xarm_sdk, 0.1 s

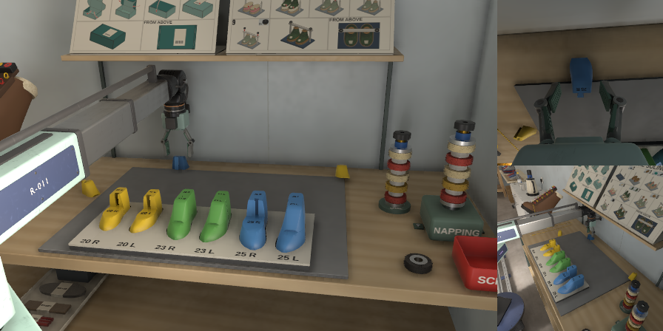R 771 486 61, 1 1 -100, 58 -82 0, 67. Base. Camera 38 -641 532, 63 68 -37, 73 -68 -2
arm.set_servo_cartesian([771.2, 486.4, 60.9, -179.9, -0.7, 35.1])
arm.set_gripper_position(591)
base.move(0.0, 0.0, 0.0)

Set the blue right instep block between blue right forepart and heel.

arm.set_servo_cartesian([771.3, 484.9, 34.3, -180.0, -0.9, 35.1])
